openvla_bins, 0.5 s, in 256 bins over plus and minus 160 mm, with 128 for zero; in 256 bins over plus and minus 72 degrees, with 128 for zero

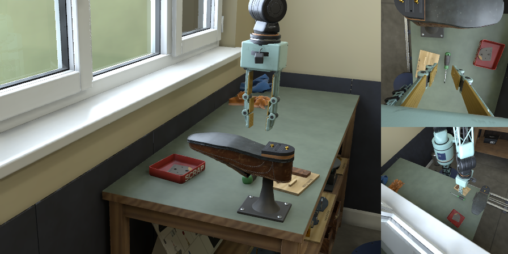R 212 -20 1538, -3 96 29, -89 -15 43, 50. Base. Camera 1429, 2 -95 -31

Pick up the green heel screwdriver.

127 191 169 127 122 126 73 128 128 128
